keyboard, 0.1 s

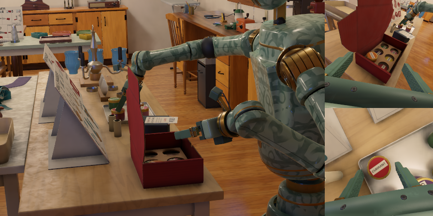R -184 568 2098, -47 88 4, 7 -1 100, 71. L 79 447 1376, -58 36 74, 79 1 61, 110. Base. Camera 630, -1 27 96, 100 3 0

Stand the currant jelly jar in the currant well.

R> a2 f4 s1
